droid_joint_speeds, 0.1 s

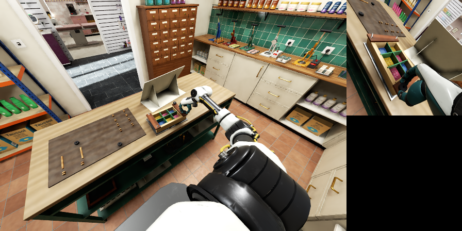R joints 13 53 81 71 -65 -33, 468 -518 97, 0 0 -100, 92 38 0, 19, tips 15 30 124, 23 63 125, 6 65 125, -10 43 56, -22 41 51. Torso joints 429. Base. Head -40 46. Camera 55 -58 693, 53 -45 -72, -64 -77 0

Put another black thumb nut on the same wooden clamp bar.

[-0.01, -0.01, -0.02, 0.00, 0.02, -0.03, 0.96, 0.000, 0.000, 0.000, 0.000, 0.000, 0.000, 0.000, 0.000, 0.000, 0.000, 0.000, 0.000, 0.000, 0.000, 0.000, 0.000, 0.000, 0.000, 0.00, 0.00, 0.00]
